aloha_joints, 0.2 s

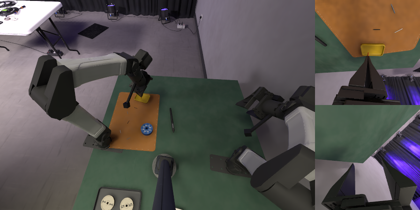R joints -32 -34 141 36 53 2, 297 -326 114, 72 26 -64, 14 85 50, 75. L joints 27 -6 120 45 92 5, 315 174 76, 33 -12 -94, 37 93 1, 1. Camera -91 12 633, 54 10 -83, 18 -98 0
[0.470, -0.101, 2.102, 0.787, 1.613, 0.082, 0.02, -0.559, -0.590, 2.466, 0.624, 0.927, 0.032, 1.00]

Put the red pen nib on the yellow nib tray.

[0.412, -0.026, 2.066, 0.771, 1.585, 0.005, 0.02, -0.559, -0.590, 2.466, 0.624, 0.927, 0.032, 1.00]
